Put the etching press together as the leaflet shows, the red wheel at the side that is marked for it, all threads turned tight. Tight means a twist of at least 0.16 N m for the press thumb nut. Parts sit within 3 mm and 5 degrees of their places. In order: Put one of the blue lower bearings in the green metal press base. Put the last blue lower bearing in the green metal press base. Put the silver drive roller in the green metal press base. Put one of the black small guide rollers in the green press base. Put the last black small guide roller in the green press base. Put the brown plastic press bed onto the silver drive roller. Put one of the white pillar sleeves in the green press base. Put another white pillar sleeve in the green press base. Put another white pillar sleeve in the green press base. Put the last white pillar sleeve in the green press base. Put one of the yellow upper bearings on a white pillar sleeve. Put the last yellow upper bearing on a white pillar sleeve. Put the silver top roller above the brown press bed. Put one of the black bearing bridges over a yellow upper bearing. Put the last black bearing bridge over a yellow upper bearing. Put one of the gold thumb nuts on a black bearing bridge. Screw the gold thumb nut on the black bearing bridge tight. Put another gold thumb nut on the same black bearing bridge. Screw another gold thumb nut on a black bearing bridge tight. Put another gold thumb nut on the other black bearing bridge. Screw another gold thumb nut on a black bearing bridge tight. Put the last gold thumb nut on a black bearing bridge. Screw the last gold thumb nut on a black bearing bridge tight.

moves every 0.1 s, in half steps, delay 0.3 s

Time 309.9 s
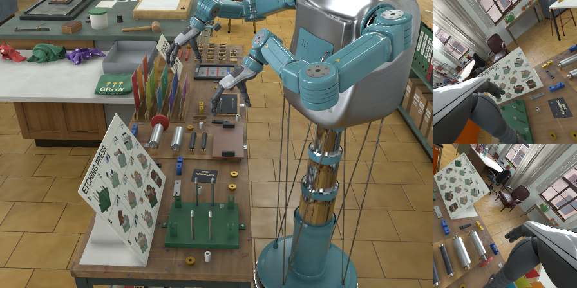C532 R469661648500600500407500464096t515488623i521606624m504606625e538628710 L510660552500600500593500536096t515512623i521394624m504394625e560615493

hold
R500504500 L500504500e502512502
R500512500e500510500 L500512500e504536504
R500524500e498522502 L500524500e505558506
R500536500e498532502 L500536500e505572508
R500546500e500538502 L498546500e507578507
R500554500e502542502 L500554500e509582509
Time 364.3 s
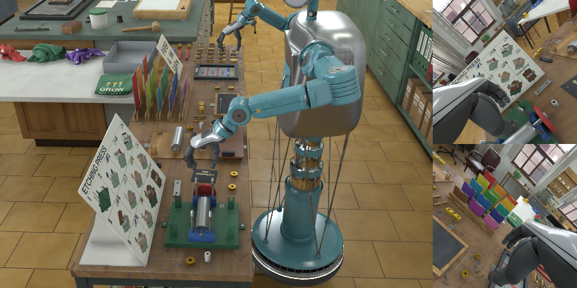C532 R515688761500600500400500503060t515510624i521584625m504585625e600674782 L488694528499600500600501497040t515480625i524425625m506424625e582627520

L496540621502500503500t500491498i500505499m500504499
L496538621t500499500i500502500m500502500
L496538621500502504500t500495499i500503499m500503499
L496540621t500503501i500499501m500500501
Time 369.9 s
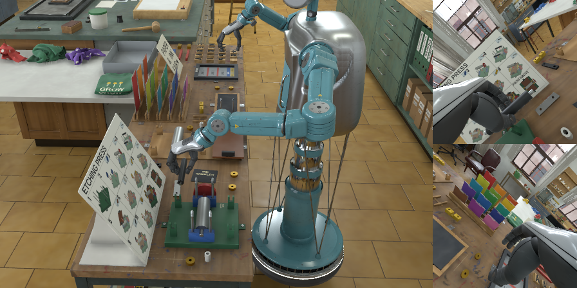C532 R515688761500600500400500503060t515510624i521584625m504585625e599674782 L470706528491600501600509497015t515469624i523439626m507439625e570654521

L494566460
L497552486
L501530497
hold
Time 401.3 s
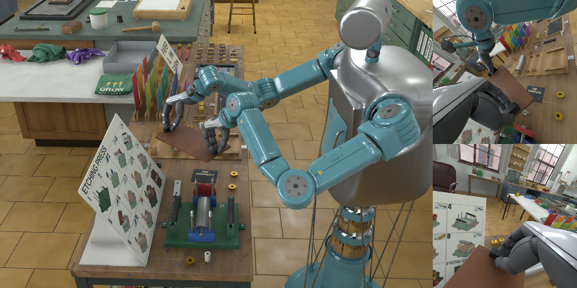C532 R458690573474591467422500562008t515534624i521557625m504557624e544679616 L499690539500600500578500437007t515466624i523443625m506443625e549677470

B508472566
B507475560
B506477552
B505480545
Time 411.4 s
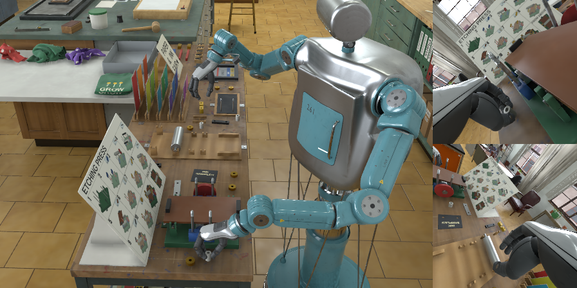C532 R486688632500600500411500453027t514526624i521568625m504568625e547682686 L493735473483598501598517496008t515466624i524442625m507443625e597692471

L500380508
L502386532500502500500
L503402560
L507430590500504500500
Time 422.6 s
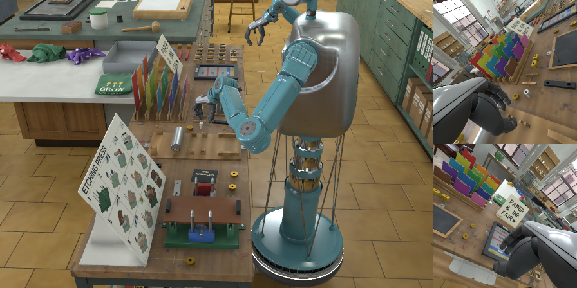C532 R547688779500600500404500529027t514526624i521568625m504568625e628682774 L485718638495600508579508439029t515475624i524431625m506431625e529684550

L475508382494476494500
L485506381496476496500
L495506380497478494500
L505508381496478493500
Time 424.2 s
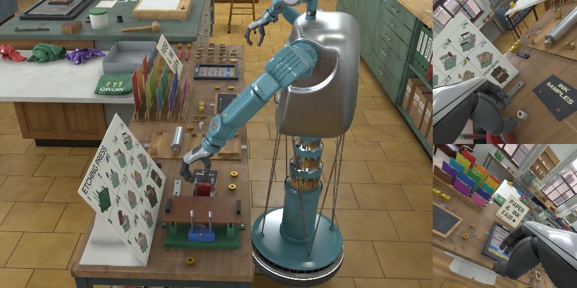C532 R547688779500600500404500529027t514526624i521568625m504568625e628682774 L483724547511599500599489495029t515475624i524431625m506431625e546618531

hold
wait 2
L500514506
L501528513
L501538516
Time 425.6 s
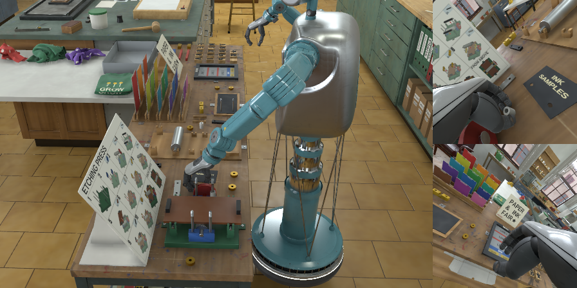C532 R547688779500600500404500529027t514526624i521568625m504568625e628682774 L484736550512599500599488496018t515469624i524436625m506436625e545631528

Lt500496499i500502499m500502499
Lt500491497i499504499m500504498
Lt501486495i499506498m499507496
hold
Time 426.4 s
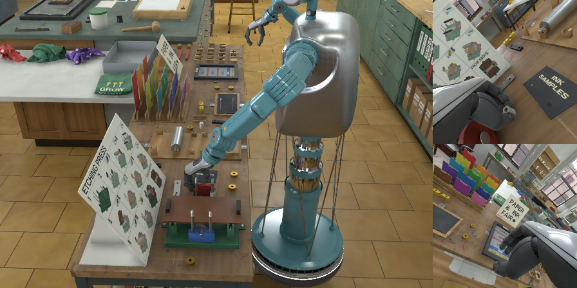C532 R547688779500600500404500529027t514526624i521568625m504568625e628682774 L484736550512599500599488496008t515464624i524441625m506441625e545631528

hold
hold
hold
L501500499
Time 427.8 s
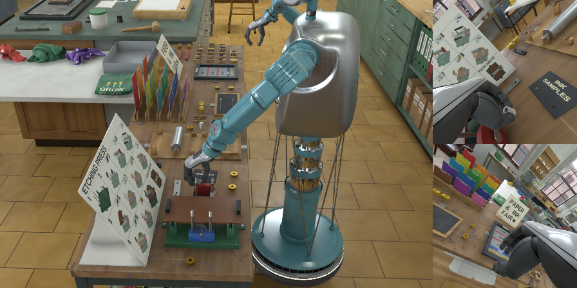C532 R547688779500600500404500529027t514526624i521568625m504568625e628682774 L484726548512599500599488495008t515465624i524442625m506441625e546623530

L493404440500512500500
L495420443501510499500t501490497
L500444448501508499500t501488496i498506498m500506498
L499486467500506500500t501487495i498507498m500507497
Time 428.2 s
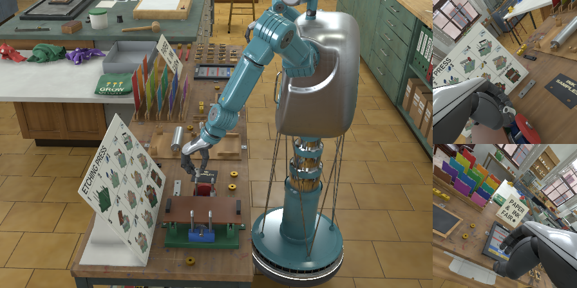C532 R547688779500600500404500529027t514526624i521568625m504568625e628682774 L483706536512599498599488488008t515465624i524442625m506441625e538598546

L499520487t501490496i499506498m500506497
L500524497t501493498i499505499m500505498
hold
Lt501492498
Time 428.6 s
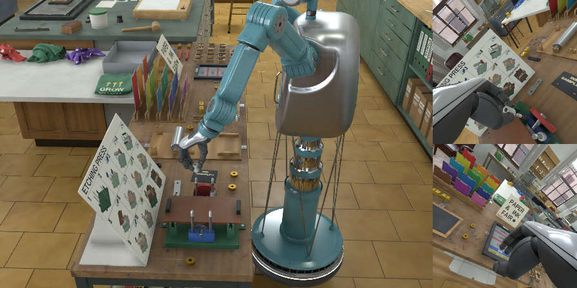C532 R547688779500600500404500529027t514526624i521568625m504568625e628682774 L483698527512599498598488483008t515464624i524441625m506441625e533593554

Lm500504498
hold
hold
hold
L500502500500500503500
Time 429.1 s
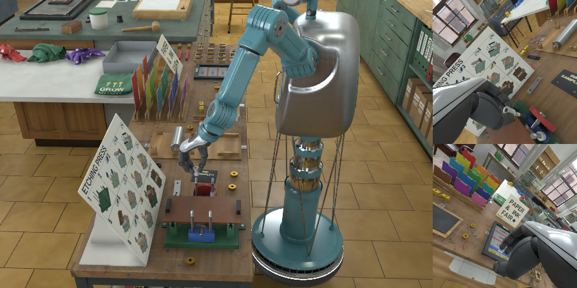C532 R547688779500600500404500529027t514526624i521568625m504568625e628682774 L483700527512599498598488483008t515465624i524442625m506441625e533595552

L500506500500500506500
L501510499500500508500
L503512500500500511500
L503510503500500511500
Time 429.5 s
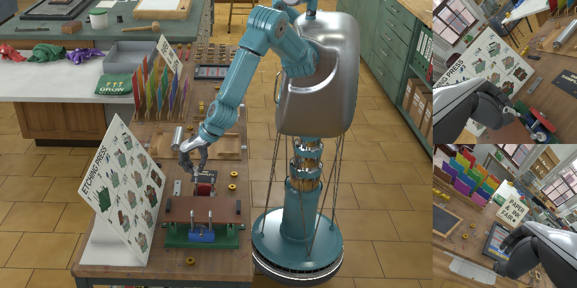C532 R547688779500600500404500529027t514526624i521568625m504568625e628682774 L483700527510599498598490483008t515465624i524442625m506441625e534595551

L501508501500500508500
L500510500500500506500
L500512500
L500512500
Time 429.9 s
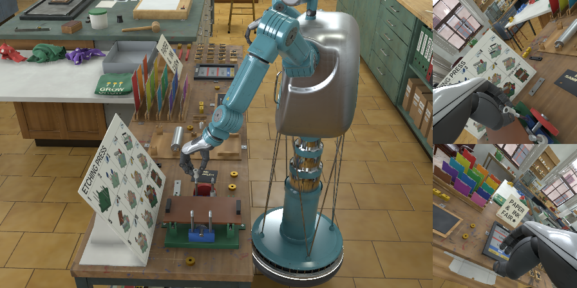C532 R547687779500600500404500529027t514526624i521568625m504568625e628682774 L483702527503600498598497483008t515465624i524442625m506441625e540597545

L500510500
hold
L500502500
hold
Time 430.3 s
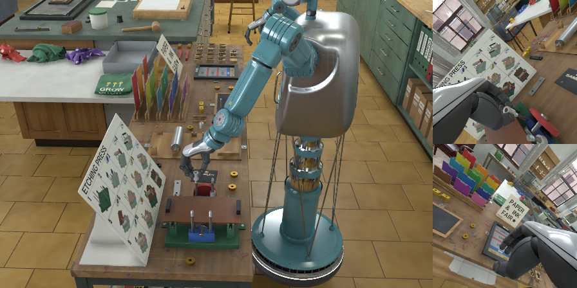C532 R547688779500600500404500529027t514526624i521568625m504568625e628682774 L483705527501600498599499483008t515465624i524442625m506441625e543600542

hold
L500510500
L501518501
L500522500
L500518500
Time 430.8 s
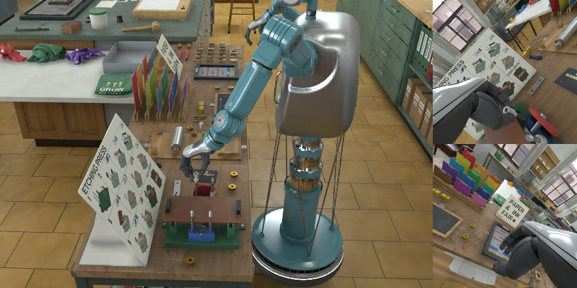C532 R547688779500600500404500529027t514526624i521568625m504568625e628682774 L483706527501600498599499483008t515465624i524442625m506441625e543600542

L500510500
hold
hold
hold
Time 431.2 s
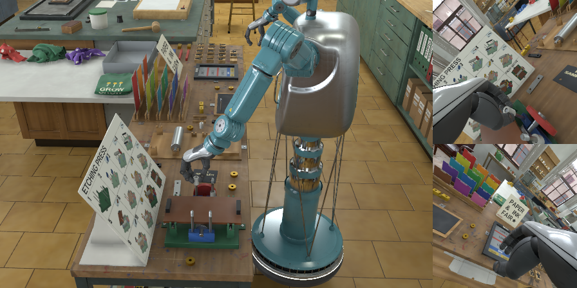C532 R547688779500600500404500529027t514526624i521568625m504568625e628682774 L483710527501600498599499483008t515465624i524442625m506441625e543604539

L500512500
L500528500
L500544500
L500550500
L500546500t502492498i499505498
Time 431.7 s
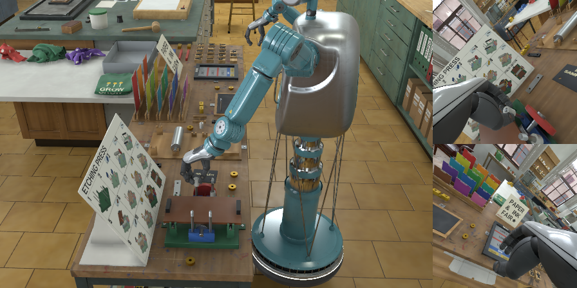C532 R547688779500600500404500529027t514526624i521568625m504568625e628682774 L483712527501600498598499483008t515465624i524442625m506441625e544605539

L500536500t502494498i499504498m500503499
L500520500t501498500i500501500m500501500
L500508500t499500500i500499500m500499500
Lt499501500i500499500m500499500
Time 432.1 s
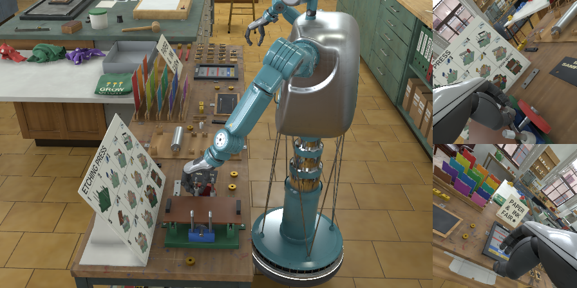C532 R547688779500600500404500529027t514526624i521568625m504568625e628682774 L483722527501600498599499483008t515465624i524442625m506441625e545615533

Lt500502500i500498500m500498500
Lt500503500i500497500m500497500
Lt500505500i500494500m500494500
hold
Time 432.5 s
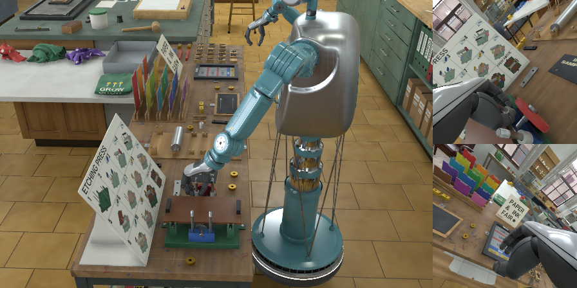C532 R547688779500600500404500529027t514526624i521568625m504568625e628682774 L483723527501600498599499483011t515466624i524440625m506440625e545616532

Lt500503500
hold
Lt501502500
hold
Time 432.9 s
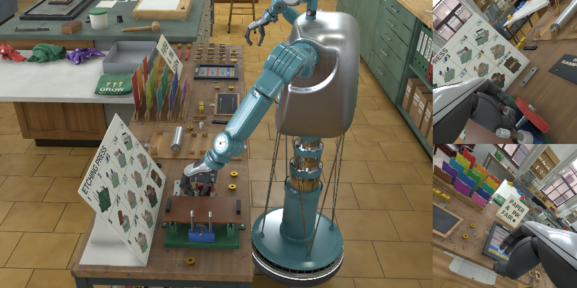C532 R547688779500600500404500529027t514526624i521568625m504568625e628682774 L483723527501600498599499483022t515471624i524435625m506434625e545616532

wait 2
L500480500
L501458504t500502500
L501436524500502500500
L499430548501504499500t500503500i500497500m500497500
L497454583500508497500
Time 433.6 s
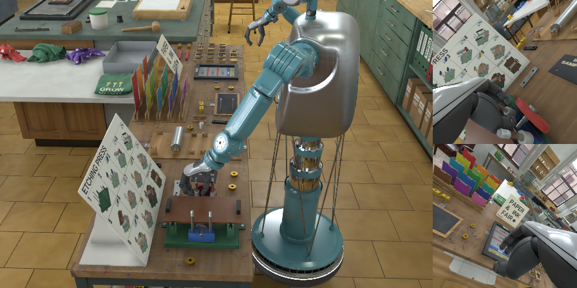C532 R547688779500600500404500529027t514526624i521568625m504568625e628682774 L483722527501600498599498483023t515472624i524434625m506434625e545615533

L496488614500510497500
L497510627500512497500
L499516629501512496500
L499518629500512497500
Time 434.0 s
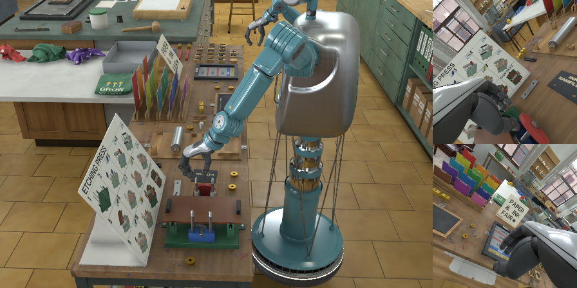C532 R547688779500600500404500529027t514526624i521568625m504568625e628681774 L483709537502600498598498480029t515475624i524432625m506432625e546603539

L497518627500510497500
L496516629500510497500
L497518627500510497500
L497518627500512497500
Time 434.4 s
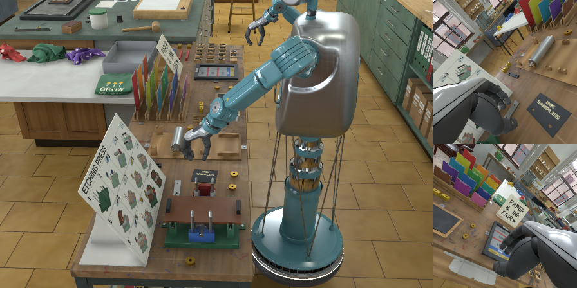C532 R547688779500600500404500529027t514526624i521568625m504568625e628682774 L482712565504600497596495472030t515476624i524431625m506431625e550614532

L499518626500512497500
L499520626499510496500
L499518629499510496500e440668582
L499518632500512497500e436628598
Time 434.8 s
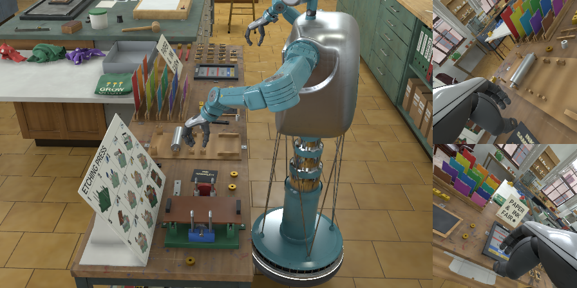C532 R547688779500600500404500529027t514526624i521568625m504568625e628681774 L482716592506600497593493464030t515476624i524431625m506431625e541641529

L497518630500512497500
L499518629500510497500
L499518629499510499500
L500516622499510499500
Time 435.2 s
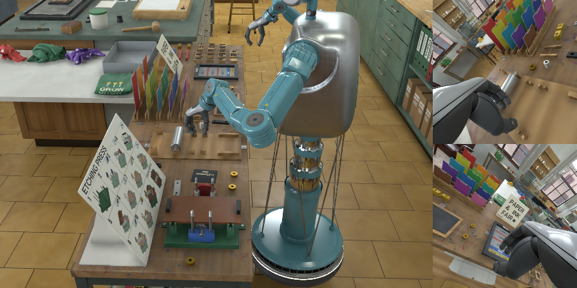C532 R547688779500600500404500529027t514526624i521568625m504568625e628682774 L481719619508600496590491457030t515476624i524431625m506431625e529676544

L501514608500510497500
L501512582501508499500
L499508557500506500500
L499504528
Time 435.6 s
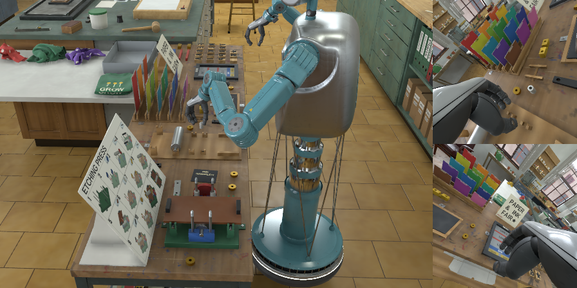C532 R547688779500600500404500529027t514526624i521568625m504568625e628682774 L481723646510599494586488450030t515476624i524431625m506431625e518690569

hold
L500500500
hold
hold
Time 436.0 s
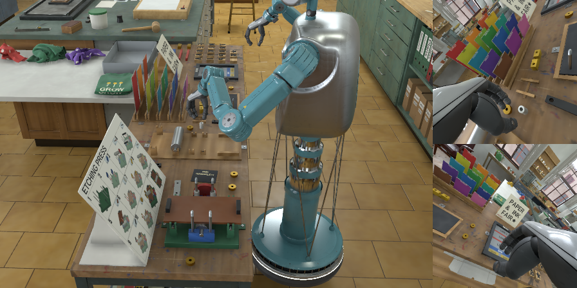C532 R547688779500600500404500529027t514526624i521568625m504568625e628682774 L481725659510599493584487447030t515476624i524431625m506431625e515693581

hold
hold
L504512504
L508524511
L510536516
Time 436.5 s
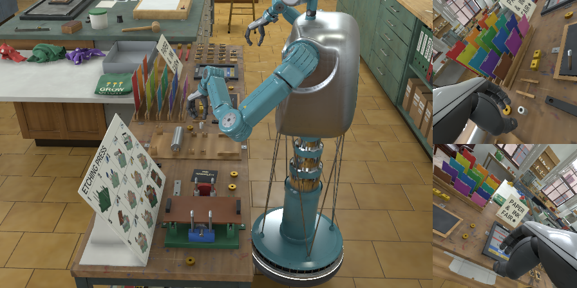C532 R547688779500600500404500529027t514526624i521568625m504568625e628682774 L481725659510599493584488447030t515476624i524431625m506431625e515693581

L510542516t500497500i500502500m500503500
L507538510t500491500i500508500m500508500
L504532504t500498500i500502500m500501500
L500518500t500493499i499503500m500503499
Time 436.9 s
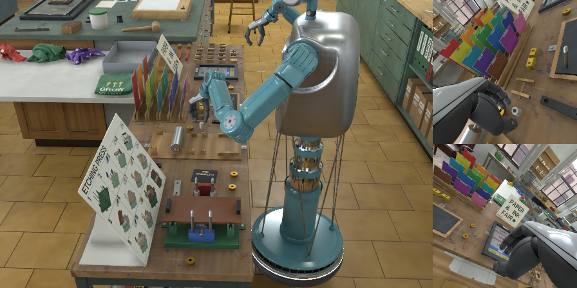C532 R547688779500600500404500529027t514526624i521568625m504568625e628682774 L482730661510599493584487447030t515476624i524431625m506431625e517695582

L500506500t500497500i500504500m500504500
hold
Lt500497500i500505500m500504500
Lt500496500i500505500m500505500
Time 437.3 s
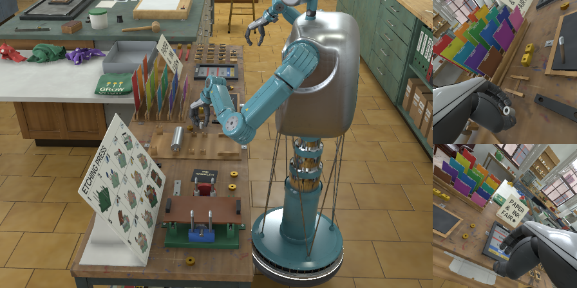C532 R547688779500600500404500529027t514526624i521568625m504568625e628682774 L483736662510599493584488447018t515469624i524436625m506436625e519697583

Lt500496500
Lt500497499i499502499m500501499
Lt501490497i499504498m500503498
Lt502485494i498506497m499506496
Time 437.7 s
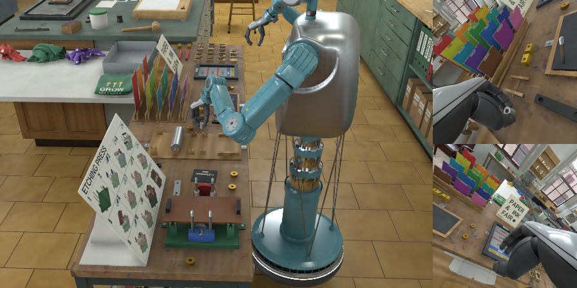C532 R547688779500600500404500529027t514526624i521568625m504568625e628682774 L483736662510599493584488447011t515467625i524441626m506441626e519697583

hold
Lt501486495i498508497m500507497
Lt501487496
Li499509497
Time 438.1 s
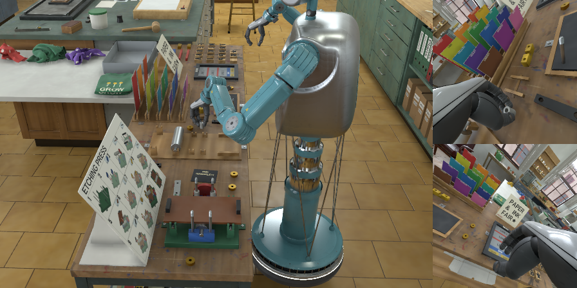C532 R547688779500600500404500529027t514526624i521568625m504568625e628682774 L483736662510599493584488447008t516464624i524441625m506442625e519697583

hold
L500496500
L500480500
L499460496501498499500
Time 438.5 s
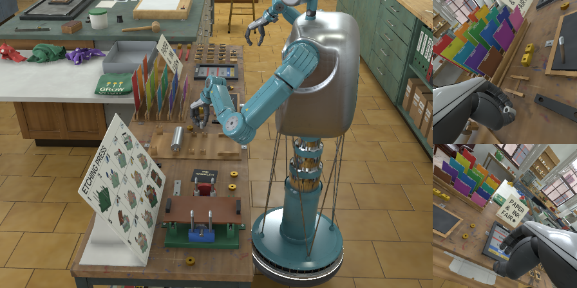C532 R547688779500600500404500529027t514526624i521568625m504568625e628682774 L483736662510599493584488447007t516464624i524442625m507442625e519697583

L499436479e482476484
L499420459500496500500e479468467
L499430424500492500500e494468439
L499452392500488500500e515468411
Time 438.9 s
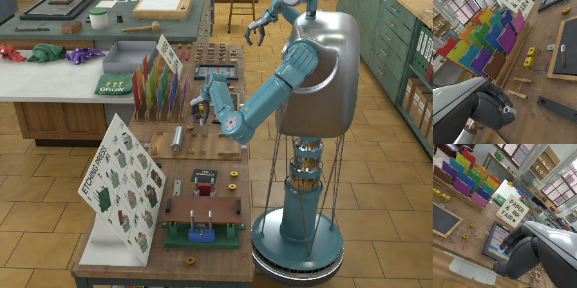C532 R547688779500600500404500529027t514526624i521568625m504568625e628682774 L483730662511599494584487447007t515464624i524442625m507442625e518696583

L500466376499486499500e530462393
L498472374499486499500e540452389
L498476374500486500500
L498476374500486500500
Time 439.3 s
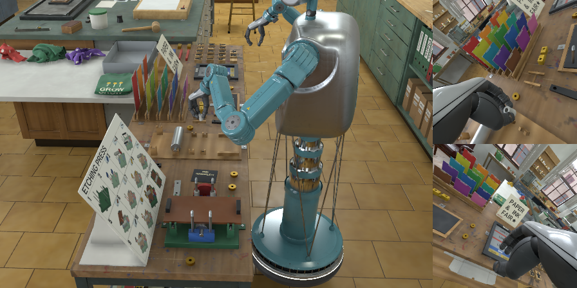C532 R547688779500600500404500529027t514526624i521568625m504568625e628682774 L483717644511599495587488453007t515464624i524442625m507442625e517689570

L498476374499486499500
L498476374499486499500
L500478381500486500500
Re500502500 L498478391499488501500e552306447
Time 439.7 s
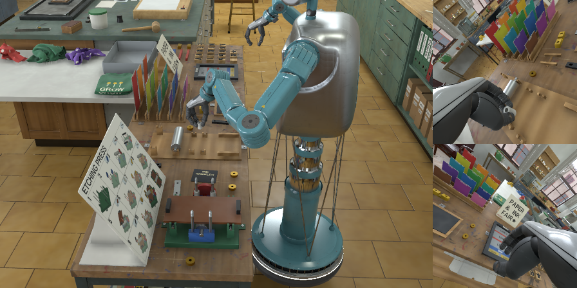C532 R547688779500600500404500529027t514526624i521568625m504568625e628682774 L483711617511599496592488462007t515464624i524442625m507442625e528676546

L498476391497488500500e548304481
L497474378499486499500e556324504
L498472371500486500500e556362518
L497472370500486500500
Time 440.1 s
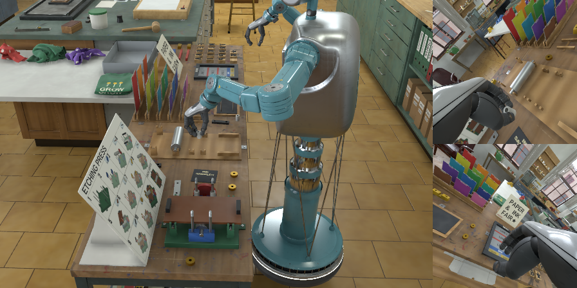C532 R547687779500600500404500529027t514526624i521568625m504568625e628682774 L483707592512599497595488471007t515464624i524442625m507442625e540643529

L498474371500486500500
L497474373500486500500
L497474373499486501500
L500474373499486501500
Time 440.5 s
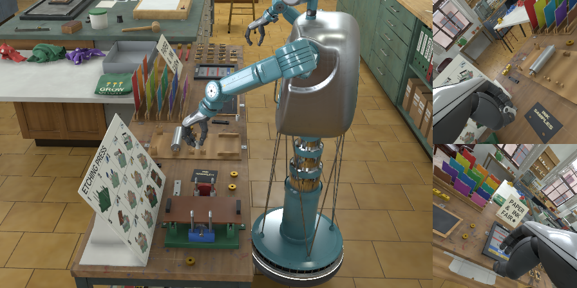C532 R547687779500600500404500529027t514526624i521568625m504568625e628682774 L482701565513599498597487481007t515464624i524442625m507442625e552613532

L501476374499486499500
L500476376499486499500
L500476376499488499500
L498476374500488500500
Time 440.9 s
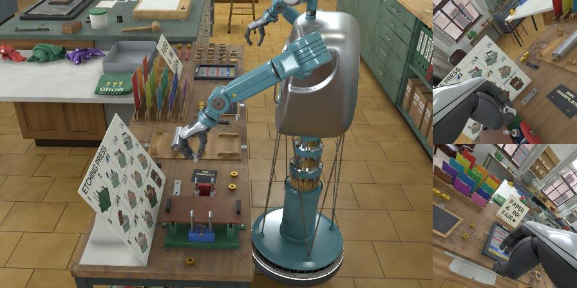C532 R547688779500600500404500529027t514526624i521568625m504568625e628682774 L482696538512599499599488492007t515464624i524442625m507442625e561608532

L498478374500486500500
L498480374497486500500
L498502388497488500500
L500538411499490499500
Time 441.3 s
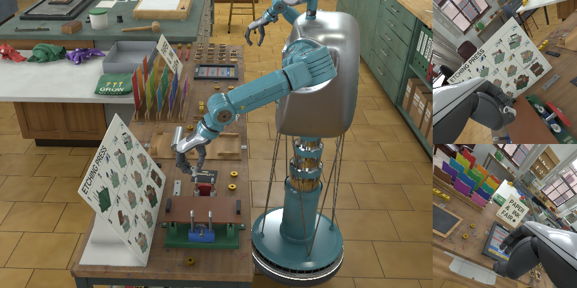C532 R547688779500600500404500529027t514526624i521568625m504568625e628682774 L482691511512599501599488501007t515464624i524442625m507442625e565617528

L501558443499492499500
L499556473
L499536493
hold
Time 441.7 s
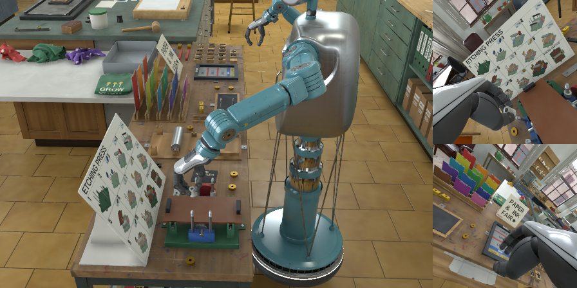C532 R547688779500600500404500529027t514526624i521568625m504568625e628682774 L482694490513599502599487509007t515464624i524442625m507442625e559627526

hold
hold
hold
hold
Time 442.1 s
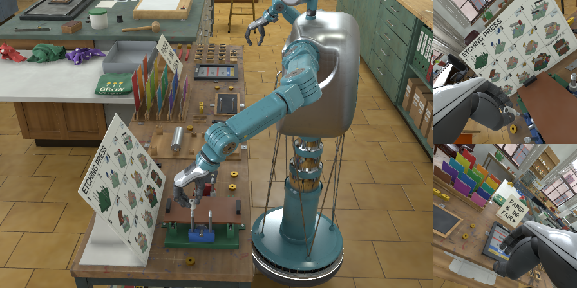C532 R547688779500600500404500529027t514526624i521568625m504568625e628682774 L481700488513599502599487510007t515464624i524442625m507442625e556631526

Lt502487496m499508497
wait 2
L500504500499500504500
L501506501498500507500
L501506501497500511500
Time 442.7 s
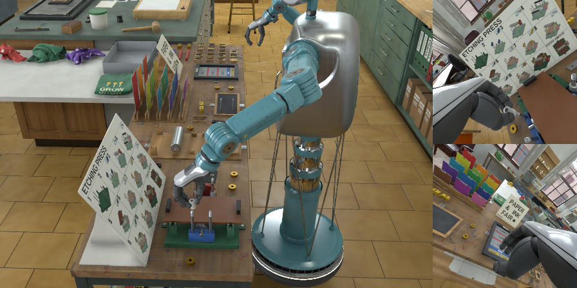C532 R547688779500600500404500529027t514526624i521568625m504568625e628682774 L481700488513599501599487510007t516464624i524442625m506442625e556631526

L501506501496500513500
L501508501496500513500
L501508499497500508500
L500508500499500504500
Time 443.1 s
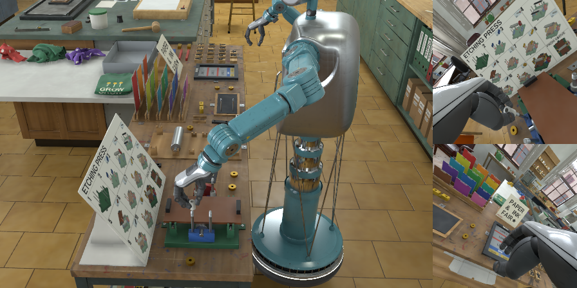C532 R547688779500600500404500529027t514526624i521568625m504568625e628682774 L481701488508600500599492511007t516464624i524442625m506443625e559630525

L499510501
L500510500
L500512500
hold
